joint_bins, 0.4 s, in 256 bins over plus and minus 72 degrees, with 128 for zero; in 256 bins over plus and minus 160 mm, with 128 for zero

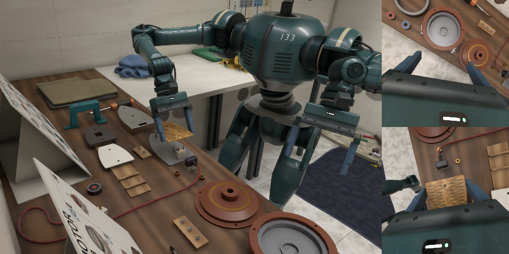R joints 85 47 -91 108 -87 57 -16, 464 -89 86, 13 48 -87, 96 -27 0, 92. L joints 86 75 -76 126 -110 83 57, 451 316 174, 49 5 -87, 10 -99 0, 110. Torso joints 353. Base. Camera 1079 460 558, -68 -55 -48, -64 76 4

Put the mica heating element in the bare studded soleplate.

125 142 126 155 116 125 143 199 128 128 128 128 128 128 128 255 128 128 128 128
